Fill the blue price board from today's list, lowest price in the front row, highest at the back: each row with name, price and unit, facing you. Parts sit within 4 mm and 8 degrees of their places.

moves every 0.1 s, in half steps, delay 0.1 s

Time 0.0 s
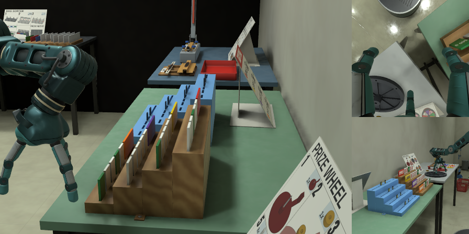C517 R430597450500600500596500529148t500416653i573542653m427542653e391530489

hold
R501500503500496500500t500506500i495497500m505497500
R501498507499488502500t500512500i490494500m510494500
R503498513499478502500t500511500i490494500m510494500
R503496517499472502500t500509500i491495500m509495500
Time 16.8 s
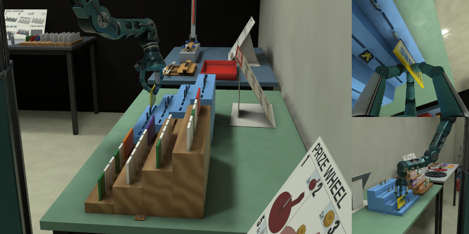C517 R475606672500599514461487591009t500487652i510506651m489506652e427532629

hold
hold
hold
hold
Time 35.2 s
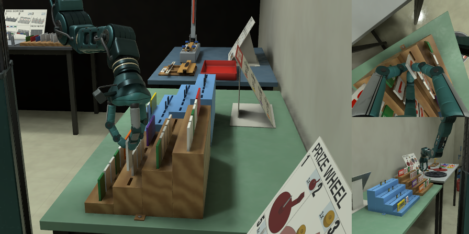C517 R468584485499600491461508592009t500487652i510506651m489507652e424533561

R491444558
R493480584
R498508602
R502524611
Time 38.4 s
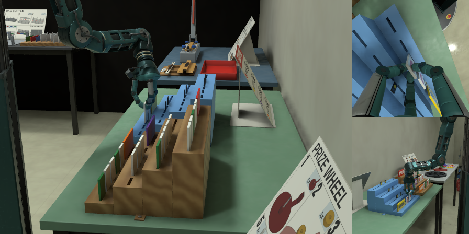C517 R469609631497600492461506592009t500487652i510506651m489507652e415541608

R498500499
hold
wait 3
R501502498
R501506498
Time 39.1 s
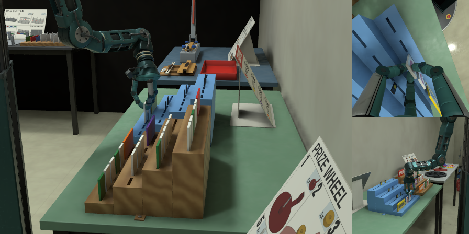C517 R469609630497600492461506592009t500487652i510506651m489507652e415542608

R500510500
R499512502
R500510500
R502506501
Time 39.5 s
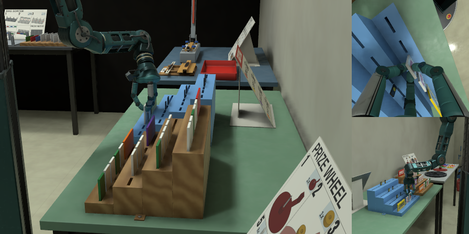C517 R469611630497600492461506592009t500487652i510506651m489507652e415541609

hold
R500500500
hold
hold
R500508500t500499500i496498498m499500500
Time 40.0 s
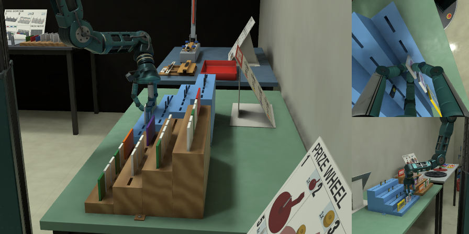C517 R469611630497600492461506592009t500487652i510506651m489506652e415541609

R500516500t500501500i499500500m501500500
R500516500t500499500i501500500m499500500
R500508500t500499500i501501500m499501500
Rt500497500i502501500m498501500
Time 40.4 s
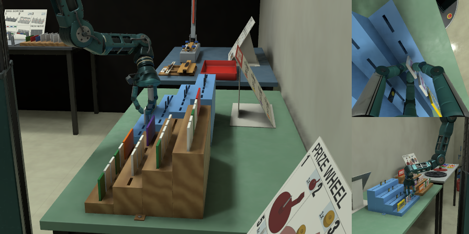C517 R469614630497600492461506592012t500486652i512507652m488507652e416541609

R500498500t500497500i502501500m497502500
R500488500t500491500i508505500m492505500
R500476496t500491500i508505500m492505500
R498474472t500493500
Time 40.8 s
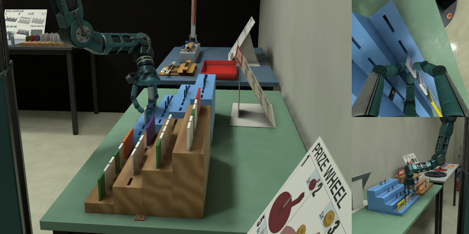C517 R469611630497600492461506592026t500478652i518510652m482511652e415541608

R498478447i504502501
R494484419
R493486402
R493488394
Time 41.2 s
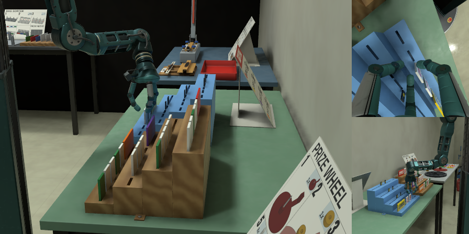C517 R468608615497600493461506592033t500475652i521512653m478512652e408543600

R493488394
R492490393
R489492394499500497500
R489494394
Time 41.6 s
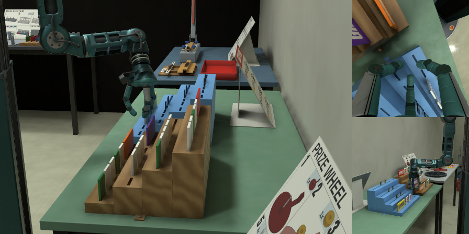C517 R467606596497600493461505592033t500475652i522512653m478512652e401544596

R487494393501500498500
R488494391
R488496391
R490496392499500497500
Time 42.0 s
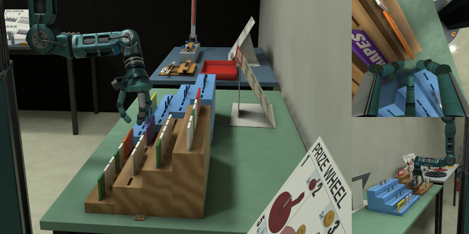C517 R464604571498600495462504592033t500475652i522512653m478512652e393543596

R489496394
R489494394
R490494392498500499500
R490494392
